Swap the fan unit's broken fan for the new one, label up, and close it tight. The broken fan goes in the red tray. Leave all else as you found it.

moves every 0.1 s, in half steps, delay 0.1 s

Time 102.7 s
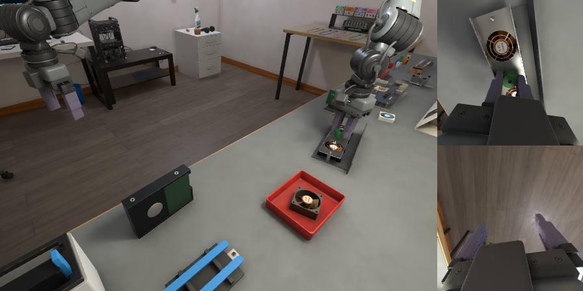C537 R400571387500600500412500547094e428500472 L600593399500600500547500412029e624466442

L502502501501506498500
hold
hold
L502502501500504500515
hold
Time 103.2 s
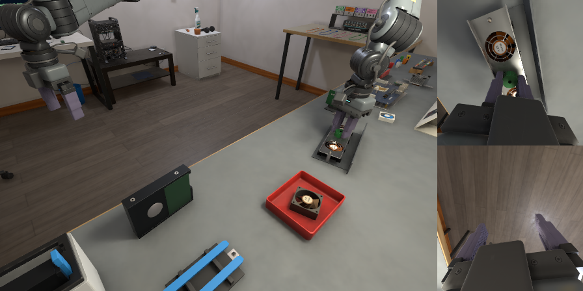C537 R400571387500600500412500547094e428500472 L600593399500600500545500411029e624466442

hold
hold
hold
hold
L500496500500500500509
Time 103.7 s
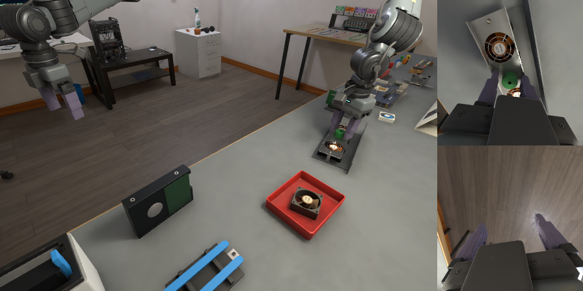C537 R400571387500600500412500547094e428500472 L600593399500600500544500410044e624466441

L500478500
L500456500500500500519
L503428499e526434491
L500410500500500500517e529420494
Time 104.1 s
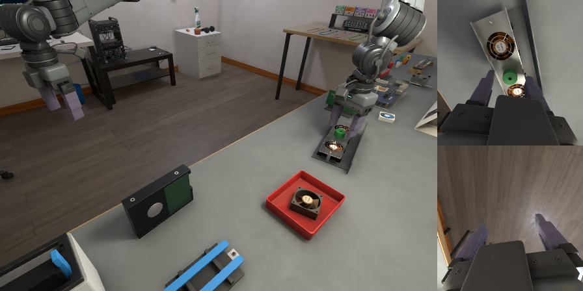C537 R400571387500600500412500547094e428500472 L600588399500600500544500410067e626461441

L498414499e522444517
L498430499e515478547
L501454503e507498544
L502474501e502504528
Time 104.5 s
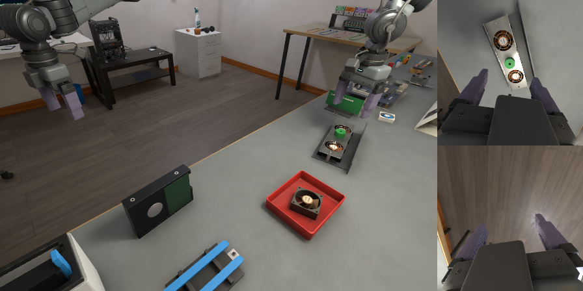C537 R400571387500600500412500547094e428500472 L600570399500600500544500410084e631450444

L503488499
hold
hold
hold
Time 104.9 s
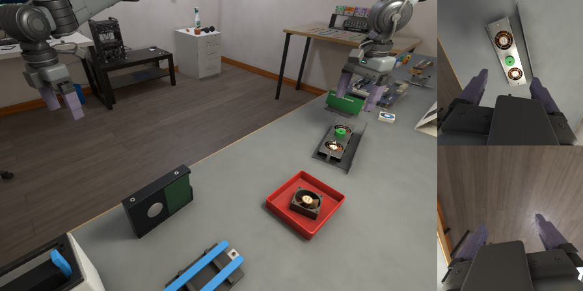C537 R400571387500600500412500547094e428500472 L600567399500600500544500410084e631450448

hold
hold
hold
L499500502
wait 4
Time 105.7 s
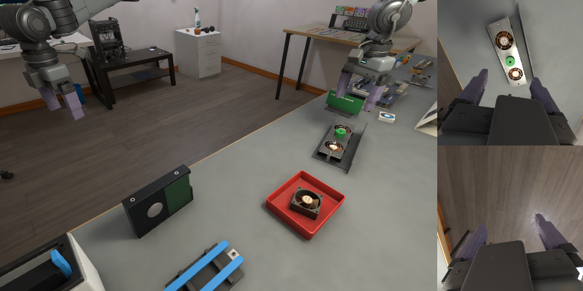C537 R400571387500600500412500547094e428500472 L600567399500600500544500410084e631450448

hold
hold
hold
hold
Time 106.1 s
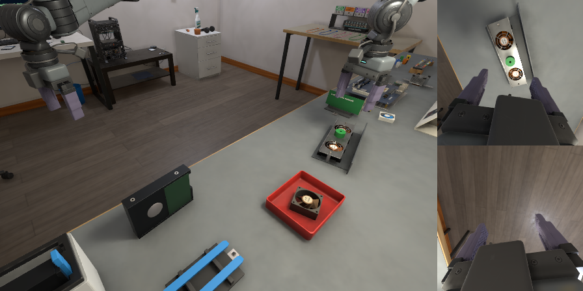C537 R400571387500600500412500547094e428500472 L600567399500600500544500410084e631450448

hold
hold
hold
hold
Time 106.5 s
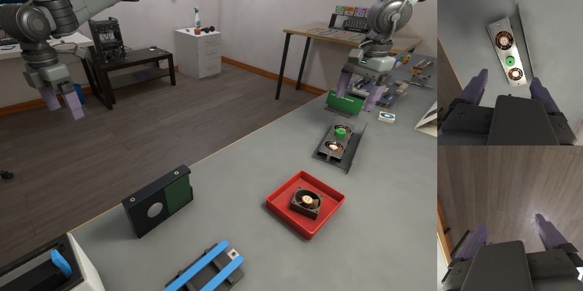C537 R400571387500600500412500547094e428500472 L600567399500600500544500410084e631450448

done
